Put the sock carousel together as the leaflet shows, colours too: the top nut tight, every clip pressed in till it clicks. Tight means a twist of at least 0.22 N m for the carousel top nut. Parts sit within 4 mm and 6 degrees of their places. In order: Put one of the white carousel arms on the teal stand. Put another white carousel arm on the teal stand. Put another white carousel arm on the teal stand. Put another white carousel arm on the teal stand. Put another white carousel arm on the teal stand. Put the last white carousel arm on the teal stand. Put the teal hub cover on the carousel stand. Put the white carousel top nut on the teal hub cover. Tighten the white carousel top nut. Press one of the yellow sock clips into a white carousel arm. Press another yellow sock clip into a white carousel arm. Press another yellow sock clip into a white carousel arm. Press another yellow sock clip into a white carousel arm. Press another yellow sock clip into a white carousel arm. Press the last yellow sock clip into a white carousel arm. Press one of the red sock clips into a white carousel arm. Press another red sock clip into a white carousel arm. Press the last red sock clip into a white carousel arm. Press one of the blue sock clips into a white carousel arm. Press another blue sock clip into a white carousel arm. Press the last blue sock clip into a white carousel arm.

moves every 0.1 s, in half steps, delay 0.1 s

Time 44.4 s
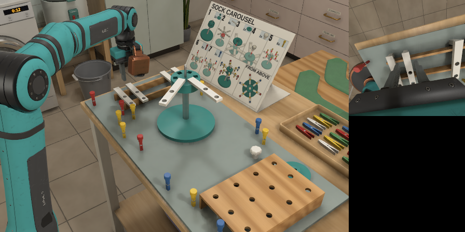C538 R453682545500600499583500555037

hold
hold
hold
R499516498
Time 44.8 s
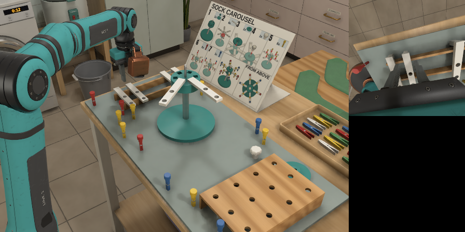C538 R453683545500600500583500555037

R499534498
R499550498502500501500
R499550498
R499536496
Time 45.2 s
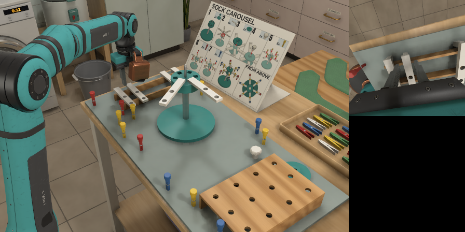C538 R453688545500600500583500555037

hold
hold
R499500498
R499498498500500500463
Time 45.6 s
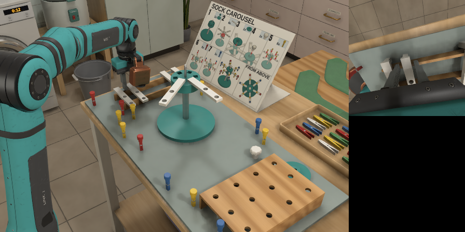C538 R453692545500600501583500555037

hold
R499498498
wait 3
R499482498
R501464498500498500500
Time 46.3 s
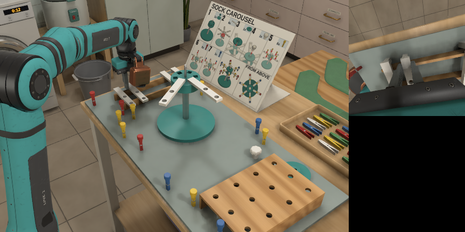C538 R453692545500600501583500555022

R518434491500490500500
R539412483500478500500
R570394469502466499500
R591388455502456499500
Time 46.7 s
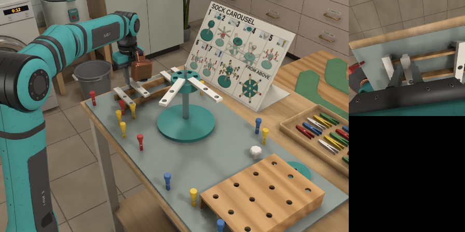C538 R456684545499600501581500559022

R609390442500450500500
R617394435500448500500
R620398430500448500500
R621400428500448500500
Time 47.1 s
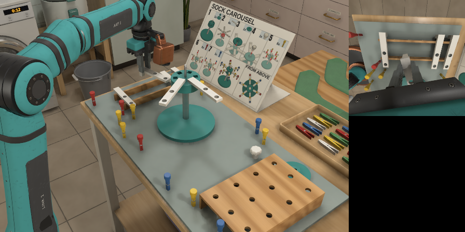C538 R471667537499600501563500577022

R620402422500450500500
R621404420499450498500
R622410413499450498500
R622416407499450498500
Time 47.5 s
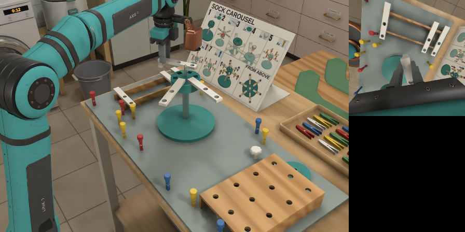C538 R493650524498600501536500593022

R618428400499448498500
R612442391499448498500
R584468390499450496500
R557494396499456496500
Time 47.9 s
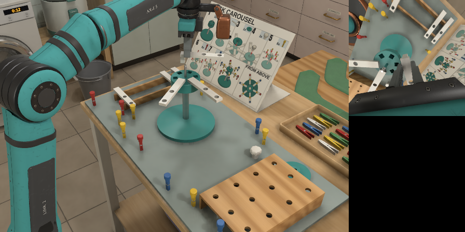C538 R510640511498600501512500599022

R527518422499468496500
R510530452
R503526479
hold
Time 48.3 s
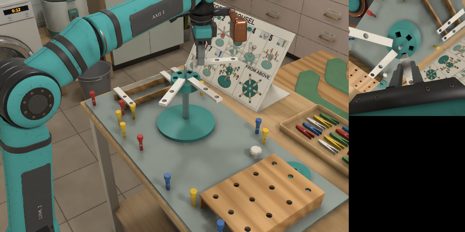C538 R517641498500600500492500600022

hold
hold
hold
R499498496500498500500
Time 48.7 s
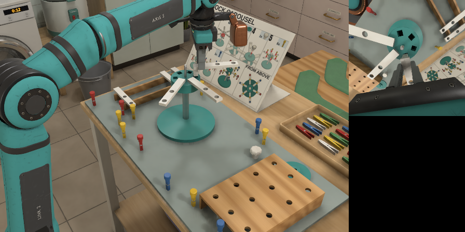C538 R517644497500600500491500600022

R499502498
R499506498
R499510498
R497516497
R497522497
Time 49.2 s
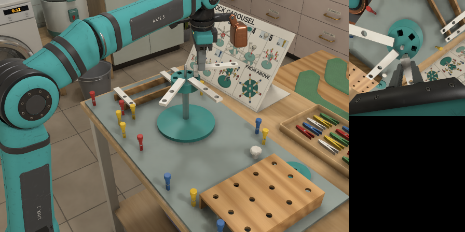C538 R517645497500600500490500600022

R499528496
R499528496
R499524496
R499518496
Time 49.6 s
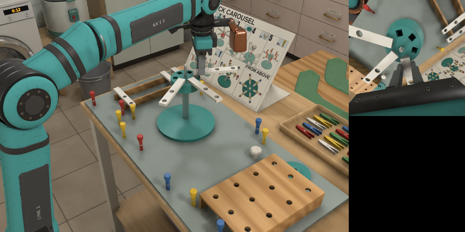C538 R517650497499600500490500600022

R499510496500500500500
hold
hold
R499500498500500500510
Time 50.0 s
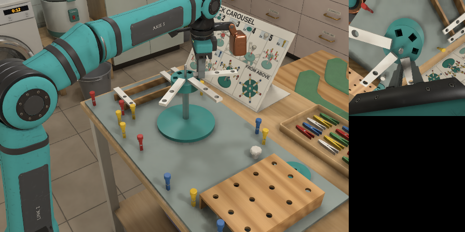C538 R517651497499600500491500600022

hold
hold
hold
R497494497
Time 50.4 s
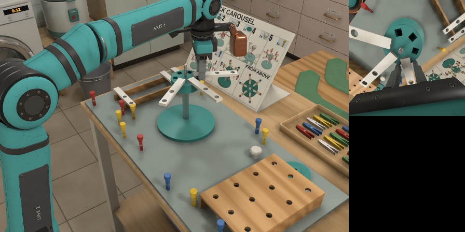C538 R517652497499600500491500600032

R497482497
R496468501
R491456519500508500500
R483454544500518500505
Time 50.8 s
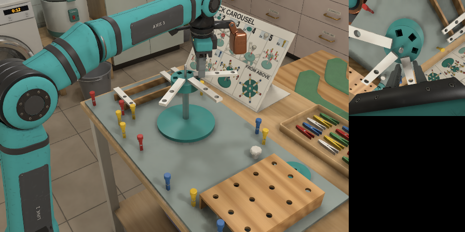C538 R517649497499600500491500600032

R468470583499534498500
R454494614499546498500
R443522635500556500500
R436542641500560500500
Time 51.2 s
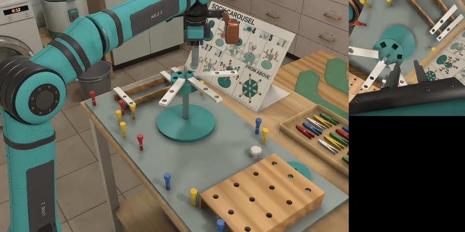C538 R511646513500600500513500599037

R434560640502564499500
R432570638502564499500
R431576637502564499500
R433582636501562502500
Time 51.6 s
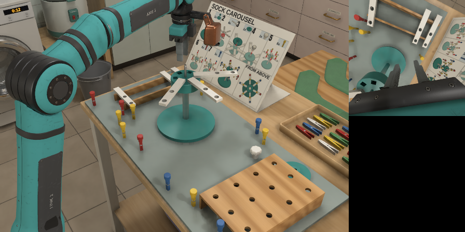C538 R502655533501600500542500591037

R434584634501562502500
R435588629502562501500
R439588620502558499500
R446588606502550499500
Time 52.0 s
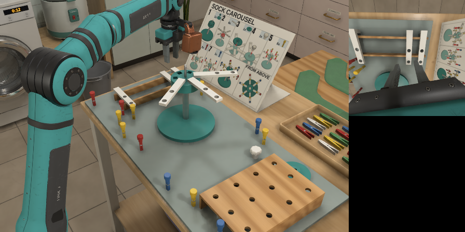C538 R492669554500600500570500571037

R460576575502536499500
R475562544501522502500
R488538518
R495518505
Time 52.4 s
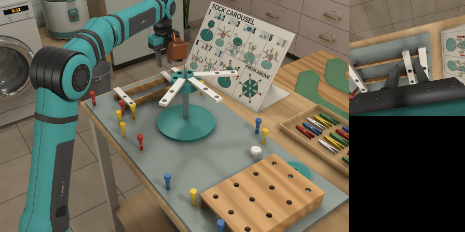C538 R486682566500600500583500556037

hold
hold
hold
R499514498
R499532498502500499500
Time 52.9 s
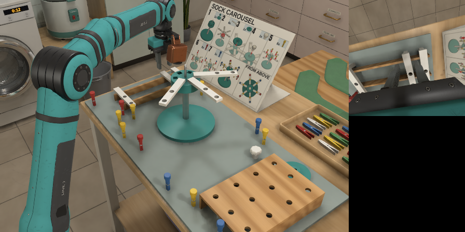C538 R486683567500600500583500555037

R499548498
R499552496
R499538496
hold
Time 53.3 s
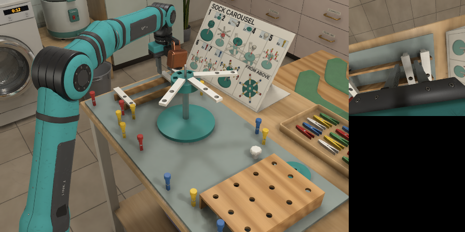C538 R486689567500600500583500555037

hold
hold
R498496499500500500463
hold
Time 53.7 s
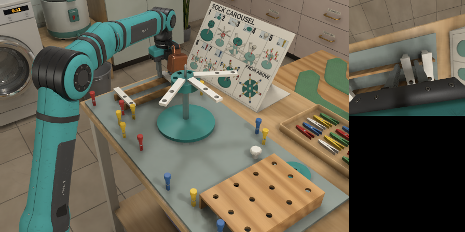C538 R486692567500600501583500555037

hold
R499498498
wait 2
R499484498
R499466496500496500500
R502438485502480499500
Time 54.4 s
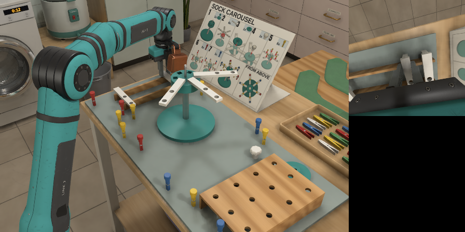C538 R486692567500600500583500555022

R508416469502462499500
R515404448502440499500
R523402432500424500500
R530410419500412500500
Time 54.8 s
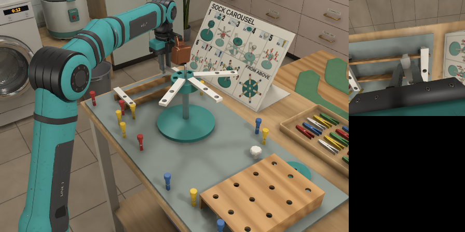C538 R487679562499600501569500572022

R534414410500408500500
R539420405500408500500
R538420403499408498500
R539422405499408498500
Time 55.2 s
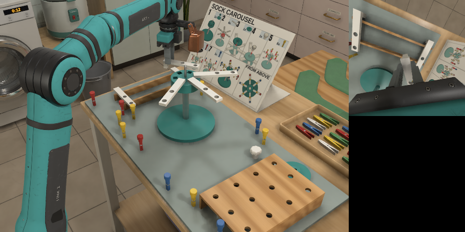C538 R493666549499600501527500596022

R536424403499406498500
R538426403499406498500
R538426403499406498500
R540428402499406498500
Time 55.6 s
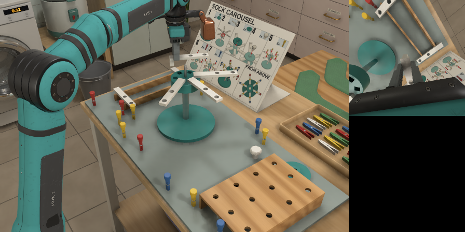C538 R499656536499600500482500598022

R538430401499406498500
R538436401500406500500
R536442401500408500500
R532458411500418500500
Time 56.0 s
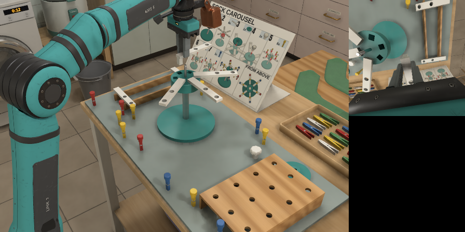C538 R505645521500600500436500577022

R527476424500434500500
R517500448499456498500
R509516471500476500500
R502518485
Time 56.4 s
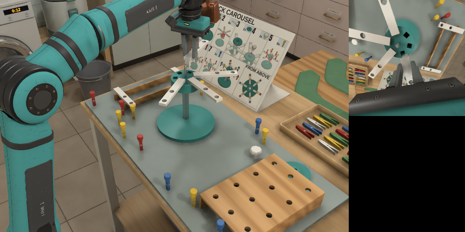C538 R510641508500600500411500546022

R500510492500496500500
hold
hold
R498498499
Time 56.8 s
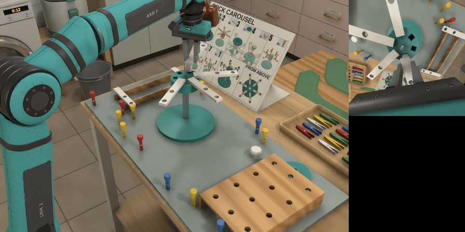C538 R510643507500600500409500542022

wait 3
R499500498
R499502498
R499506498
R499510498
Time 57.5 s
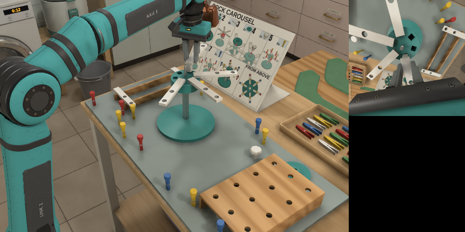C538 R510644507500600500409500542022

R499516496
R497522497
R498528499
R498530499
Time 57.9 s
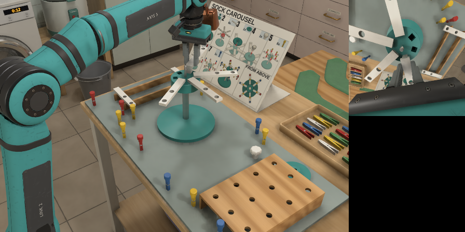C538 R510647507500600500409500542022

R499524498
R499518498
R499510498
hold
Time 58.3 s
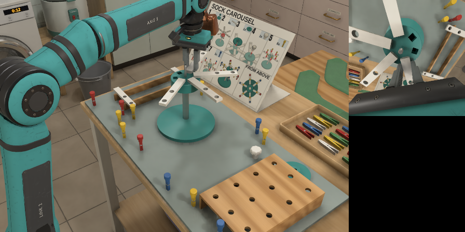C538 R510651507500600500409500542022

hold
hold
R499502498500500500510
hold
hold
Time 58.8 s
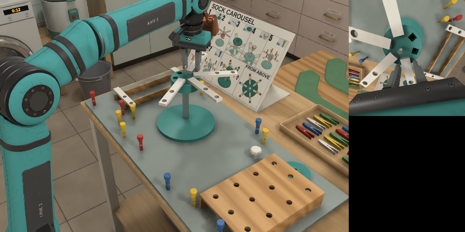C538 R510652507500600500409500542032

R497496497
R497488497
R497474497
R488460501500496500500
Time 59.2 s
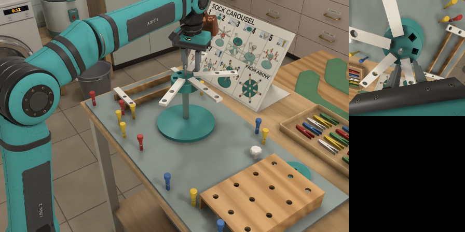C538 R510652507500600500409500542032

R470450510500488500500
R438460525500474500505
R404482542502460499500
R376510554502448499500
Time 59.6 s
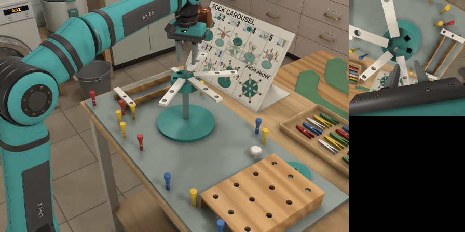C538 R503645511500600500405500532037

R363536560502442499500
R359554561500440500500
R359566561500440500500
R361576562501440502500
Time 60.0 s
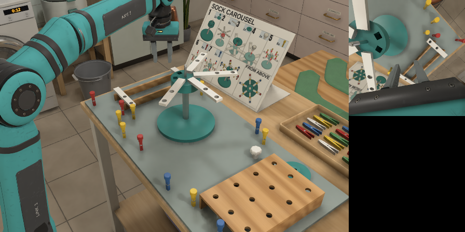C538 R484651519501600500400501504037

R361580560501442502500
R363582560501442502500
R363584560501442502500
R370588556502444501500
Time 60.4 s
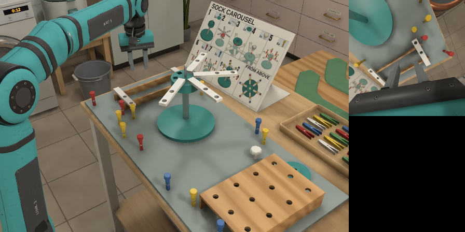C538 R463664529501600499404500473037

R382590553502448501500
R405584540502460501500
R437570527501474502500
R466550513501486502500
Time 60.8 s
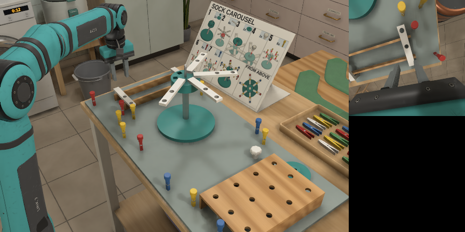C538 R444679537501600500415500447037

hold
R494510500
hold
hold
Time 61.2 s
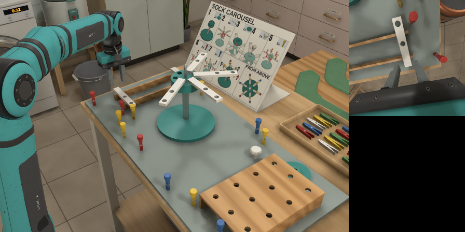C538 R442683538500600500417500445037

hold
R499506498
R499516496
R499534496
R497546497
R498546499
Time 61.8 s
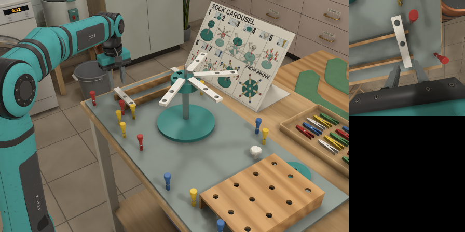C538 R442685538500600500417500445037

R498538499
hold
hold
hold
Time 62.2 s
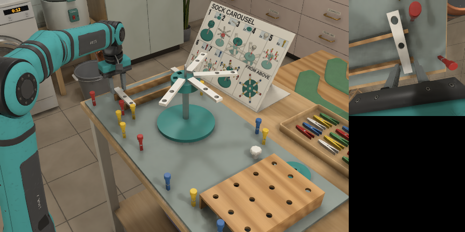C538 R442692538500600500417500445037

R499498498
R499498498500500500463
hold
hold
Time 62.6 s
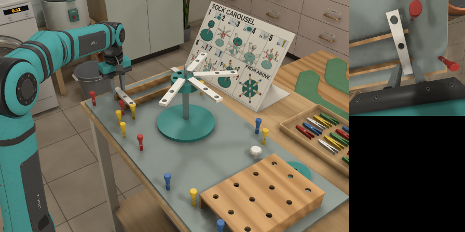C538 R442692538500600500417500445022

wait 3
R499484498
R504466499500502500500
R521440503499510498500
R542422503499520498500
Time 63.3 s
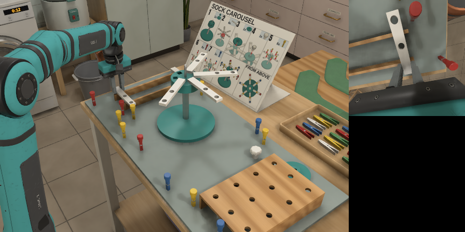C538 R443690538500600500416500445022

R564410491499542498500
R577406471500562500500
R580408450500580500500
R577412434500590500500
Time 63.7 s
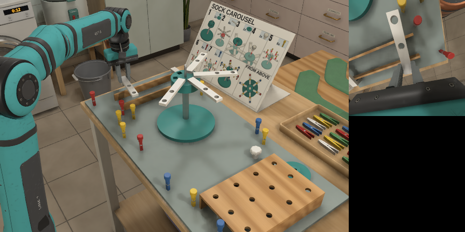C538 R451678538500600500408500461022

R573418425499594498500
R570420423499594498500
R570424421499594498500
R570424421499594498500
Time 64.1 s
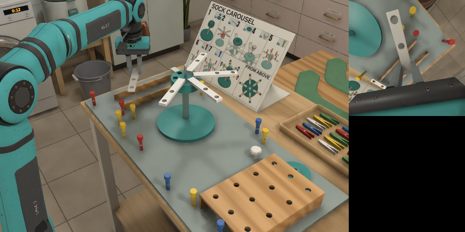C538 R464664526499600500401500516022

R569426419499596498500
R569426419499596498500
R569428417500596500500
R569430419500596500500
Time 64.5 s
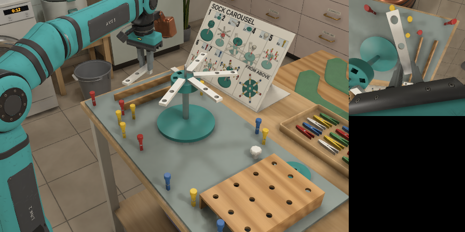C538 R474654515500600500419500558022

R571434419500596500500
R570440421498594499500
R565456427498584499500
R556474439498570499500
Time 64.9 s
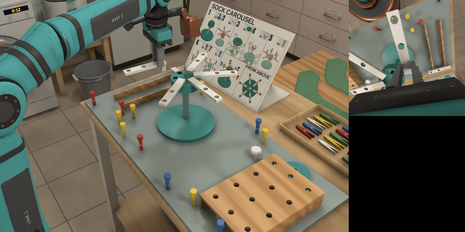C538 R486644503499600501459499591022

R539500459499546498500
R522518475499526498500
R508520490
hold
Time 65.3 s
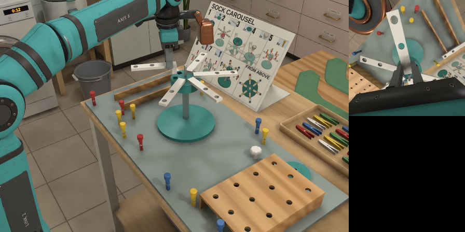C538 R493642495500600500490500599022

R499502496
hold
hold
R499502496501500502500
R499506498
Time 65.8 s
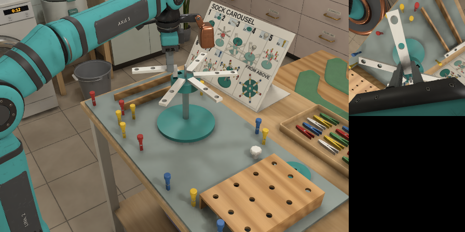C538 R493644495500600500491500600022

R499510498
R499512498
R499516496
R499522496500502500500
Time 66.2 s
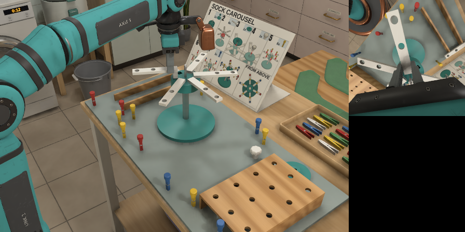C538 R494645495500600500491500600022

R497526497
R497528497
R497524497
R499520498
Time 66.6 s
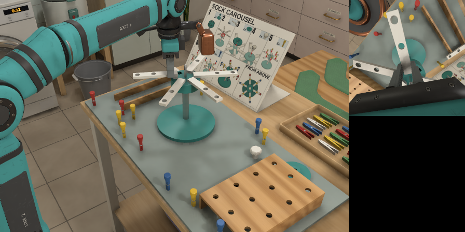C538 R493650495500600500491500600022

hold
hold
hold
R499502496500500500510
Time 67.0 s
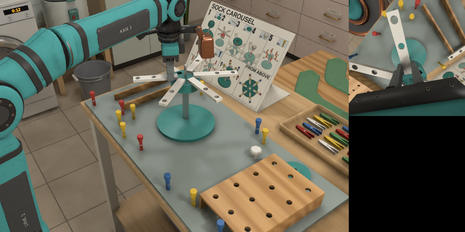C538 R493652495500600500491500600022

hold
hold
hold
R498496499
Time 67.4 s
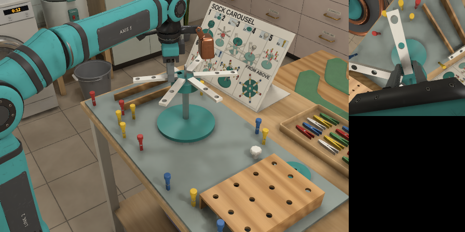C538 R494652495500600500491500600032

R498484499
R498470501500498500500
R499456513501488502500
R501450533501472502505
R503464565501450502500
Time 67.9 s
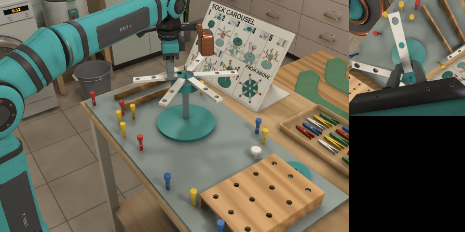C538 R493649495500600500490500599032

R504482592500430500500
R503506611500418500500
R503526617500412500500
R501540620500410500500
